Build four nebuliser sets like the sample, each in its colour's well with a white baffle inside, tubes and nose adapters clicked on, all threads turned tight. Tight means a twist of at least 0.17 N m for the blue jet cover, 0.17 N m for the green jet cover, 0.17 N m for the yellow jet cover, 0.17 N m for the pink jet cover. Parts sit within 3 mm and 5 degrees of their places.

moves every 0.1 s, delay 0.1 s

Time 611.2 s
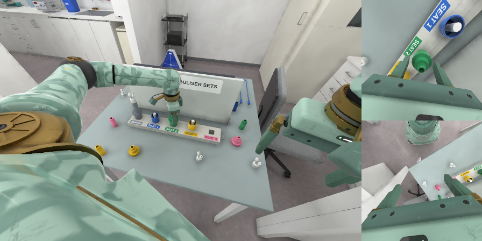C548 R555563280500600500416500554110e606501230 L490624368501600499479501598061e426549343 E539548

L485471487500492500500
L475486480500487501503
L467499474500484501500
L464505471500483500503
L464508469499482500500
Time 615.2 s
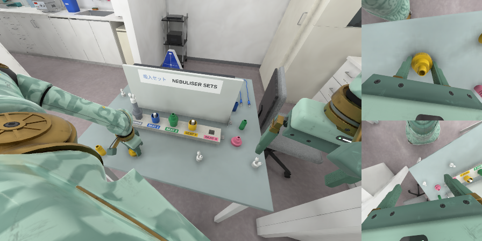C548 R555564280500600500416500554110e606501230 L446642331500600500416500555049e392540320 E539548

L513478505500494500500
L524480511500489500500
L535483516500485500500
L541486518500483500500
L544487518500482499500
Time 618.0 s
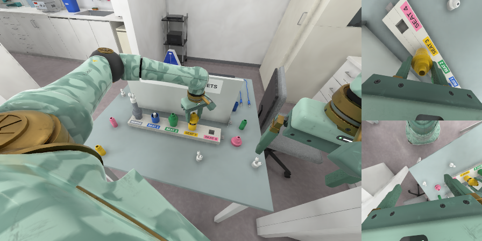C548 R555563280500600500416500554110e606501230 L515620361500600500411500455049e446545348 E539548

L499514500
L500513500
L499511500
L500508500
L500504499
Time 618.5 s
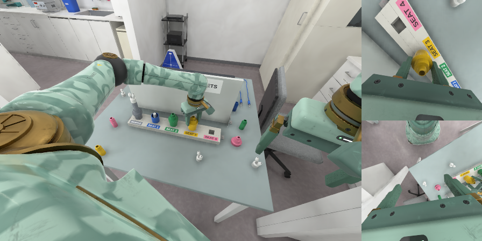C548 R555563280500600500416500554110e606501230 L514626362499600499411499455049e448549348 E539548

hold
hold
L500503500500500499500
L500502500500503498500
L500502500499521498500
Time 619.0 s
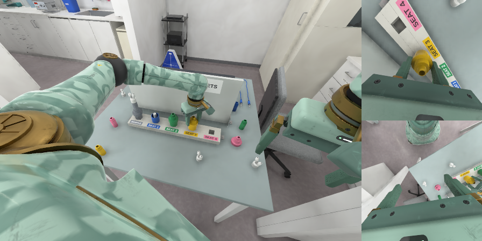C548 R555563280500600500416500554110e606501231 L514626362499600499411499455049e448549348 E539548

L500502500500541499500
L500502499500552499500
L500502499500554499500
L500502499500554499500
L500503499500554500500
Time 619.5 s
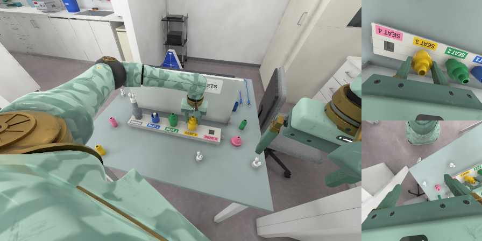C548 R555563280500600500416500554110e606501230 L514626362500600499404500529049e447551347 E539548

L500503499500554500500
L499503499499555500500e499504499
L499503499499555499500
L499503499499554499500
L499503499500554500500
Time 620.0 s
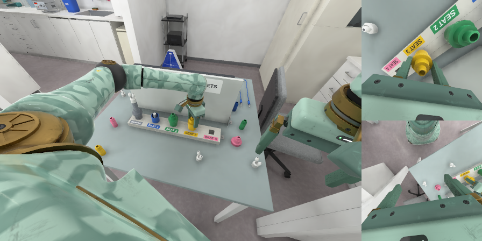C548 R555563280500600500416500554110e606501231 L514626362500600500469501595049e446553347 E539548

L499503499500554500500
L499503499500554500500
L499503499499554500500
L499503500499555500500
L499503500500555500500
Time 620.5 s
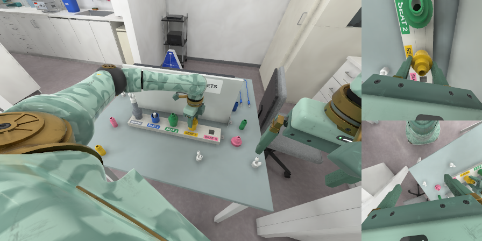C548 R555563280500600500416500554110e606501231 L515626362501600499560500580049e446556346 E539548

L499503500500554500500e500503499
L499503500500551500500
L499503500500538500500
L499503500500522500512
L499503500500510500500
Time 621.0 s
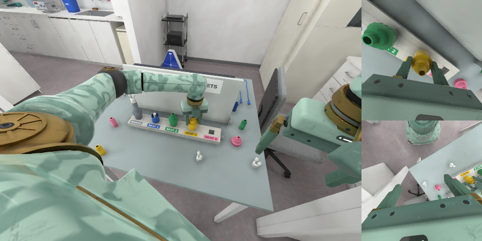C548 R555563280500600500416500554110e606501231 L515627362500600499599500512054e446558346 E539548

L500500500500500500500
L500499499500479500500
L500499499500459500500
L499499500500449501500
L499499500500447501500
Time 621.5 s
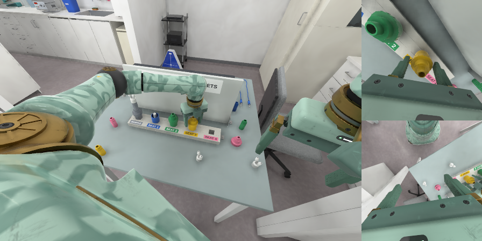C548 R555563280500600500416500554110e606501230 L514627362501600499590500543061e446558345 E539548

L500499500500446501500
L500500500500446500500
L500499500500447500500
L500500500500447501500
L500500499499447501500e502492502
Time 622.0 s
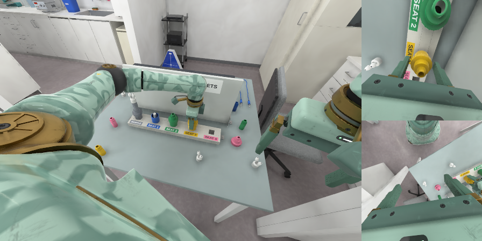C548 R555563280500600500416500554110e606501230 L514627362500600499516501599061e446556346 E539548

L500499499500446500500
L499499500500446500500
L500499500500447500500
L500500500499447501500
L500499499499447500500
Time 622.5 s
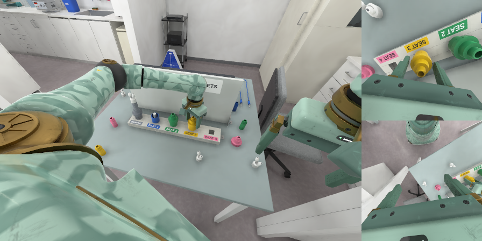C548 R555563280500600500416500554110e606501230 L514627362500600499429501570061e446553347 E539548

L500499500500447500500
L499500500500446501500
L500500500500446501500
L500499499500447500500
L500499499500447500500
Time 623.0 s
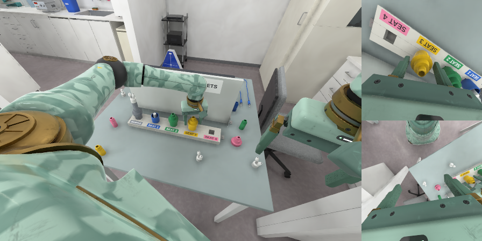C548 R555563280500600500416500554110e606501230 L514627362500600499402500481061e447551347 E539548

L499500500500449500500
L500499500500463500500
L500499499500479500500
L500500499500491500500
hold
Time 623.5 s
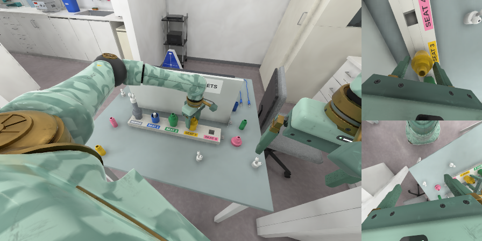C548 R555563280500600500416500554110e606501230 L514627362500600499433499425061e447549347 E539548

hold
L500499500500501500480
hold
L500499500500500500500
hold
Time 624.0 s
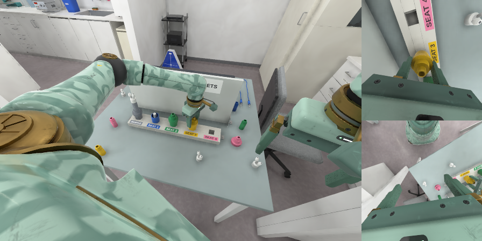C548 R555563280500600500416500554110e606501230 L514627362500600499434499425048e447549347 E539548

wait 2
L500500499500521500490
L500500499500542500500e500501500
L500500500500552500500
L500500500500553500500
L499500499500553499500
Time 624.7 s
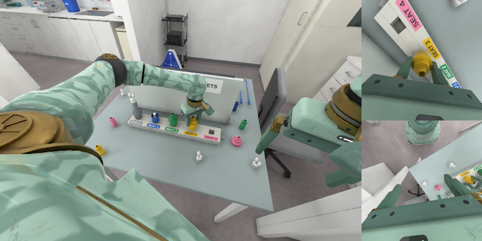C548 R555563280500600500416500554110e606501230 L514627362500600499407499463048e448549347 E539548

L499500499500553499500
L499500499500553500500
L500500500500552500500
L500500500500552500500
L499500500500553500500
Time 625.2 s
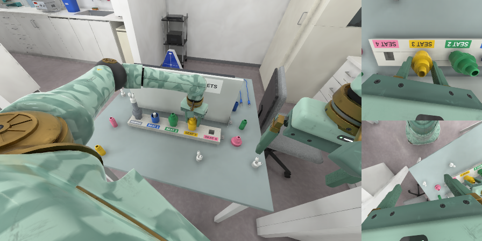C548 R555563280500600500416500554110e606501230 L514627362500600499416501554048e447553347 E539548

L499500499501553499500
L499500499501553499500e499502499
L499500500500553500500
L499500500500553500500
L499500500501553500500
